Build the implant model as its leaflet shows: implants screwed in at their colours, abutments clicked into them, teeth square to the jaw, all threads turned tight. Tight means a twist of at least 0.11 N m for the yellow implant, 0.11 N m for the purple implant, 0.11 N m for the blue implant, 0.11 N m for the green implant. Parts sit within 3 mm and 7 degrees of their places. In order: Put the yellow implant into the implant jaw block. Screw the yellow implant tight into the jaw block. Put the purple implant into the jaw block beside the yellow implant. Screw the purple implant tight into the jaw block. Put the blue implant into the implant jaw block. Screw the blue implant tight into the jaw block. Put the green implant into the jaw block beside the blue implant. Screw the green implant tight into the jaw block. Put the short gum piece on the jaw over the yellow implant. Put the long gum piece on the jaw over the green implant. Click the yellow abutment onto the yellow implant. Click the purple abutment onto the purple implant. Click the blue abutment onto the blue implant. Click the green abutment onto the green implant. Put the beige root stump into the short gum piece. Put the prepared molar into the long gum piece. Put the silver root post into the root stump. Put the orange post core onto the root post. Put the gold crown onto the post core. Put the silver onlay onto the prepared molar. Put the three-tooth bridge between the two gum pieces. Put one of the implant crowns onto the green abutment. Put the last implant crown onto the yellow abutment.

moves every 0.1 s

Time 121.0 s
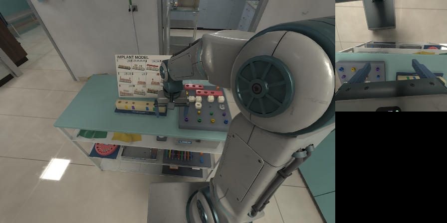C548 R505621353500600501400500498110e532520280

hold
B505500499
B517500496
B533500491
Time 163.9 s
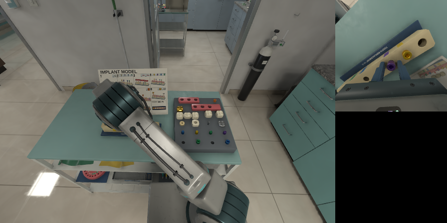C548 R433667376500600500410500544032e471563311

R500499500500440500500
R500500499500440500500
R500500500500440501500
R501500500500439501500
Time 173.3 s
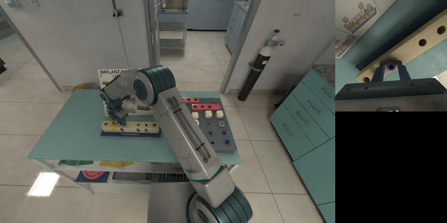C548 R433667376500600500589500454033e491562331

R501500500500440501500
R501501500500439501500
R500500500500441501500
R500499500500451501500
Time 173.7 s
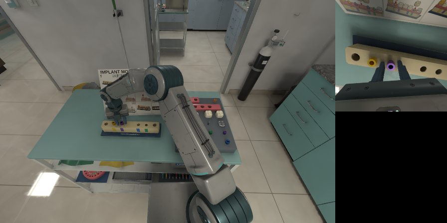C548 R433667376500600500597500525033e497564336

R500500500500463500500
R500500500500479500500
R500500500
hold
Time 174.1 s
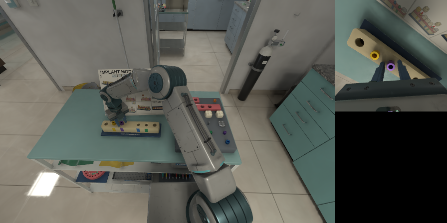C548 R433667376500600500576500565033e499565338

R500500499500500500467
R500500500
hold
hold
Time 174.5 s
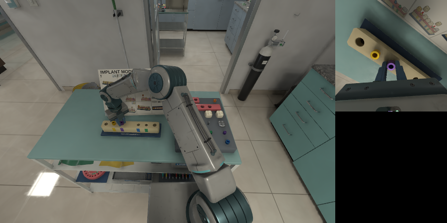C548 R433667376500600500576500565021e499565338

R501500500500502500500
R501500500500513500500
R501500500500526500500
R501500500500542500500e489494490
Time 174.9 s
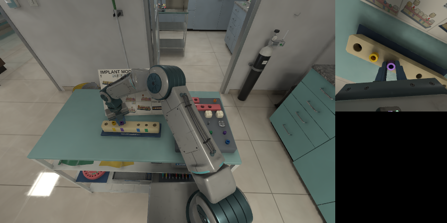C548 R433667376500600500589500546021e499565337

R501500500500553499500
R501500500500559499500
R501500500500560499500
R501500500500560499500
